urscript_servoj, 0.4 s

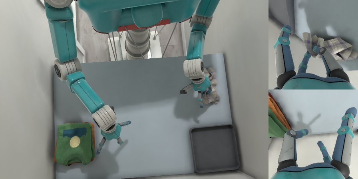R joints 34 17 -20 93 18 -94 -7, 553 -198 953, 43 3 -90, 71 61 36, 40, tips 0 -27 123, 93 0 112, 0 27 123, -94 0 110. L joints 5 2 -22 114 -29 -99 81, 413 256 894, 44 40 -81, -27 -80 -54, 0, tips 0 3 125, 75 0 122, 0 -9 125, -76 0 122. Torso joints 554. Base. Camera 482 -100 1932, -13 2 -99, 16 99 0
servoj([0.5992, 0.2935, -0.3516, 1.6314, 0.3199, -1.6467, -0.1241]) # right
rq_move(174) # right
set_thumb([0.000, -0.027, 0.123]) # right
set_index([0.093, 0.000, 0.112]) # right
set_middle([0.000, 0.027, 0.123]) # right
set_ring([-0.094, 0.000, 0.110]) # right
servoj([0.0790, 0.0403, -0.3819, 1.9891, -0.5111, -1.7259, 1.4074]) # left
rq_move(255) # left
set_thumb([0.000, 0.003, 0.125]) # left
set_index([0.075, 0.000, 0.122]) # left
set_middle([0.000, -0.009, 0.125]) # left
set_ring([-0.076, 0.000, 0.122]) # left
set_torso([0.554])
set_base([0.000, 0.000, 0.0000])

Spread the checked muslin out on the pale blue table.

servoj([0.5322, 0.2972, -0.3573, 1.7452, 0.2602, -1.6073, -0.0712]) # right
set_index([0.095, 0.000, 0.110]) # right
set_ring([-0.096, 0.000, 0.108]) # right
servoj([0.0767, 0.0973, -0.4743, 2.1212, -0.5595, -1.6338, 1.3890]) # left
set_thumb([0.000, -0.034, 0.090]) # left
set_middle([0.000, 0.035, 0.073]) # left
set_ring([-0.075, 0.000, 0.122]) # left
set_base([0.000, 0.000, 0.0001])
